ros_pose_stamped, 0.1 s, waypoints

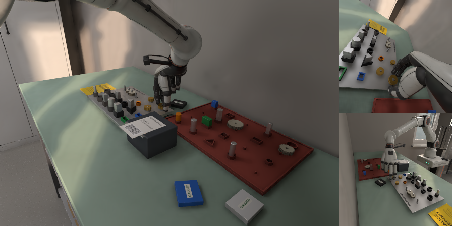R 741 277 42, -1 0 -100, 37 93 0, 45, tips 21 33 177, 34 100 178, 9 99 178, -14 57 94, -30 55 85. Base. Camera 278 -319 394, 57 68 -46, 78 -63 3
pose: {position: {x: 0.7409, y: 0.2774, z: 0.0416}, orientation: {x: -0.189, y: -0.982, z: 0.001, w: 0.004}}
gripper: {position: 0.0447}
thumb: {thumb_x: 0.0214, thumb_y: 0.0334, thumb_z: 0.1767}
index: {index_x: 0.0338, index_y: 0.0996, index_z: 0.1780}
middle: {middle_x: 0.0091, middle_y: 0.0992, middle_z: 0.1779}
ring: {ring_x: -0.0138, ring_y: 0.0575, ring_z: 0.0939}
little: {little_x: -0.0305, little_y: 0.0551, little_z: 0.0848}
base: {forward: 0.0000, left: 0.0000, turn_left: 0.000}

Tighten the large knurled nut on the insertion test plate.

pose: {position: {x: 0.7411, y: 0.2774, z: 0.0376}, orientation: {x: -0.185, y: -0.983, z: 0.000, w: 0.004}}
gripper: {position: 0.0445}
thumb: {thumb_x: 0.0212, thumb_y: 0.0333, thumb_z: 0.1767}
index: {index_x: 0.0337, index_y: 0.0992, index_z: 0.1779}
middle: {middle_x: 0.0088, middle_y: 0.0988, middle_z: 0.1779}
ring: {ring_x: -0.0138, ring_y: 0.0565, ring_z: 0.0939}
little: {little_x: -0.0302, little_y: 0.0550, little_z: 0.0847}
base: {forward: 0.0000, left: 0.0002, turn_left: 0.000}
